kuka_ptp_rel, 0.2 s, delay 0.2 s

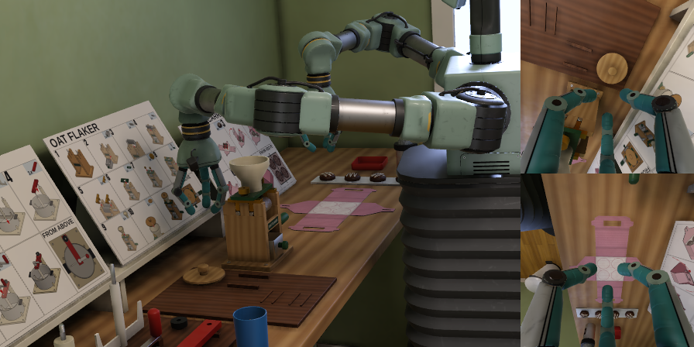R joints 117 50 -107 117 -106 104 -111, 428 -238 200, 0 0 -100, 80 -60 0, 35, tips 0 -26 147, 22 13 147, -22 13 146. L joints 101 24 -98 67 -114 109 48, 611 170 169, 0 -1 -100, 76 65 0, 39, tips 0 29 146, 23 -13 146, -24 -13 146. Torso joints 376. Base. Camera 17 1798 670, 27 -93 -25, -96 -25 -9

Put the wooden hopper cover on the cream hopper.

R: GRIP(35.6)
L: PTP_REL {A1 -2.24, A2 0.01, A3 0.09, A4 -0.65, A5 -0.46, A6 -2.13, A7 0.45}
L: GRIP(41.7)
